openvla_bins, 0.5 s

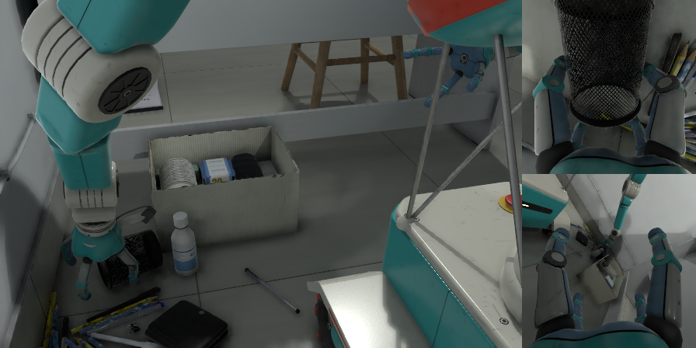R 331 -195 863, -82 39 -41, -57 -55 62, 126, tips 0 -73 123, 72 0 123, 0 72 123, -72 0 123. L -282 167 817, -17 71 68, 96 27 -4, 99, tips 0 59 124, 70 0 123, 0 -53 123, -53 0 123. Camera 609, -1 -85 -52

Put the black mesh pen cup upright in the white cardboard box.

128 128 128 128 128 128 255 128 128 128 128 128 128 128 128 128 128 128 128 128 128 128 128 128 128 163 128 122 128 126 128 128 128 128 128 128 128 128
